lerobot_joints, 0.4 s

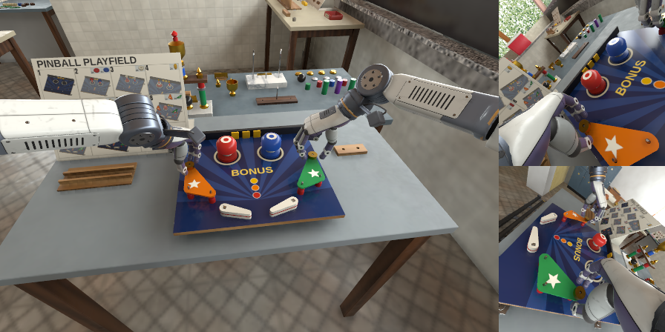R joints 93 49 -100 75 126 -62 -59, 609 -243 894, -2 1 -100, 25 97 0, 33, tips 15 23 124, 23 71 125, 6 70 125, -10 40 66, -21 39 60. L joints 105 34 -115 100 68 -47 57, 608 89 894, 0 0 -100, -93 37 0, 33, tips 14 -23 125, 24 -71 125, 6 -71 125, -10 -40 66, -22 -39 60. Torso joints 614. Base. Head -7 44. Camera 131 -10 1329, 72 -9 -69, -12 -99 0
{"right_j1.pos": 93.1, "right_j2.pos": 49.3, "right_j3.pos": -99.8, "right_j4.pos": 75.5, "right_j5.pos": 126.3, "right_j6.pos": -62.1, "right_j7.pos": -59.3, "right_grip.pos": 35, "right_thumb_x.pos": 15.3, "right_thumb_y.pos": 22.5, "right_thumb_z.pos": 124.5, "right_index_x.pos": 23.4, "right_index_y.pos": 71.0, "right_index_z.pos": 125.2, "right_middle_x.pos": 5.9, "right_middle_y.pos": 70.5, "right_middle_z.pos": 125.0, "right_ring_x.pos": -9.8, "right_ring_y.pos": 39.9, "right_ring_z.pos": 66.4, "right_little_x.pos": -21.0, "right_little_y.pos": 38.8, "right_little_z.pos": 59.7, "left_j1.pos": 105.4, "left_j2.pos": 33.9, "left_j3.pos": -114.9, "left_j4.pos": 99.9, "left_j5.pos": 68.5, "left_j6.pos": -47.0, "left_j7.pos": 56.8, "left_grip.pos": 35, "left_thumb_x.pos": 14.4, "left_thumb_y.pos": -22.8, "left_thumb_z.pos": 124.6, "left_index_x.pos": 24.0, "left_index_y.pos": -70.6, "left_index_z.pos": 125.1, "left_middle_x.pos": 5.8, "left_middle_y.pos": -71.3, "left_middle_z.pos": 125.3, "left_ring_x.pos": -10.3, "left_ring_y.pos": -40.0, "left_ring_z.pos": 65.6, "left_little_x.pos": -21.7, "left_little_y.pos": -38.7, "left_little_z.pos": 59.7, "t1.pos": 613.6, "forward.pos": 0.0, "left.pos": 0.0, "turn_left.pos": 0.0, "pan.pos": -7.0, "tilt.pos": 43.8}

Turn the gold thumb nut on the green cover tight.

{"right_j1.pos": 89.2, "right_j2.pos": 31.1, "right_j3.pos": -95.4, "right_j4.pos": 45.9, "right_j5.pos": 129.5, "right_j6.pos": -98.8, "right_j7.pos": -108.1, "right_grip.pos": 35, "right_thumb_x.pos": 15.5, "right_thumb_y.pos": 22.6, "right_thumb_z.pos": 124.5, "right_index_x.pos": 23.4, "right_index_y.pos": 70.9, "right_index_z.pos": 125.2, "right_middle_x.pos": 5.8, "right_middle_y.pos": 70.5, "right_middle_z.pos": 124.9, "right_ring_x.pos": -9.8, "right_ring_y.pos": 39.9, "right_ring_z.pos": 66.3, "right_little_x.pos": -21.6, "right_little_y.pos": 38.7, "right_little_z.pos": 59.8, "left_j1.pos": 104.5, "left_j2.pos": 22.2, "left_j3.pos": -113.3, "left_j4.pos": 96.4, "left_j5.pos": 64.1, "left_j6.pos": -77.8, "left_j7.pos": 105.2, "left_grip.pos": 35, "left_thumb_x.pos": 14.5, "left_thumb_y.pos": -22.8, "left_thumb_z.pos": 124.6, "left_index_x.pos": 23.9, "left_index_y.pos": -70.6, "left_index_z.pos": 125.8, "left_middle_x.pos": 5.8, "left_middle_y.pos": -71.8, "left_middle_z.pos": 125.4, "left_ring_x.pos": -10.3, "left_ring_y.pos": -40.0, "left_ring_z.pos": 65.6, "left_little_x.pos": -21.5, "left_little_y.pos": -38.7, "left_little_z.pos": 59.7, "t1.pos": 615.5, "forward.pos": 0.0, "left.pos": 0.0, "turn_left.pos": 0.0, "pan.pos": -7.2, "tilt.pos": 43.7}
